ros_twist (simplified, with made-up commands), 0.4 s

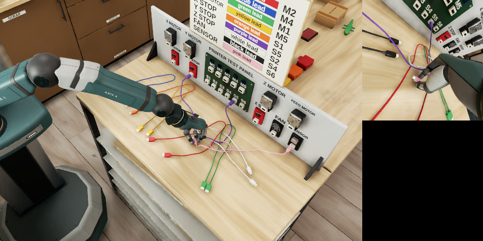R 553 540 15, 14 -9 -99, 51 86 -1, 2, tips 14 34 124, 16 58 124, 7 44 67. Base. Camera 1023 33 1009, -45 42 -78, 69 73 -1

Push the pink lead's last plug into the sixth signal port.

twist: {linear: {x: 0.006, y: 0.006, z: 0.001}, angular: {x: 0.25, y: 0.31, z: -0.54}}
gripper: {position: 0.000}
thumb: {thumb_x: 0.000, thumb_y: 0.000, thumb_z: 0.000}
index: {index_x: 0.000, index_y: 0.000, index_z: 0.000}
middle: {middle_x: 0.000, middle_y: 0.000, middle_z: 0.003}
cmd_vel: {linear: {x: 0.000, y: 0.000}, angular: {z: 0.000}}
